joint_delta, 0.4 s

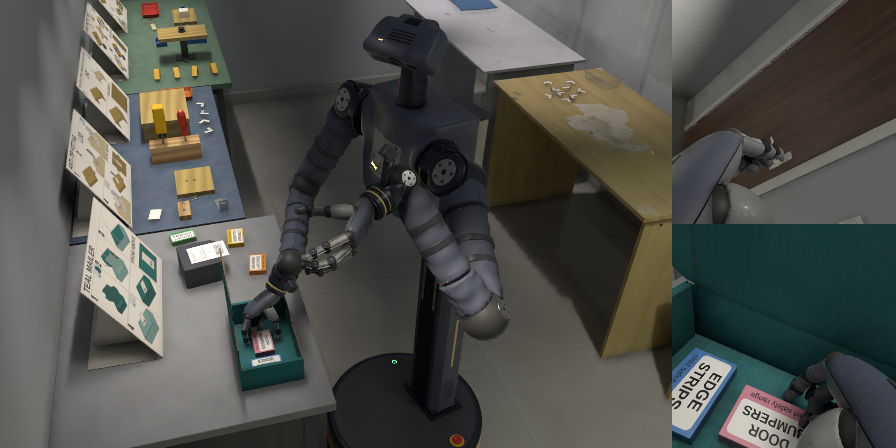R joints 22 21 -64 93 -6 -59 90, 481 -10 19, 7 34 -94, 97 -23 0, 41, tips 15 9 124, 14 85 126, 6 43 73, -10 41 63, -22 40 57. L joints 40 58 1 140 30 -96 141, 502 348 616, 93 -35 -9, -32 -92 22, 96, tips 15 12 123, 21 -106 124, 4 -106 125, -13 -107 122, -28 -104 102. Torso joints 832. Base. Camera 889 1215 1327, -37 -72 -59, -89 47 -1

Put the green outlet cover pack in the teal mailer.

R502502502512505490496501t500499500i501500500m500500502r500499503l500500501 B500500500
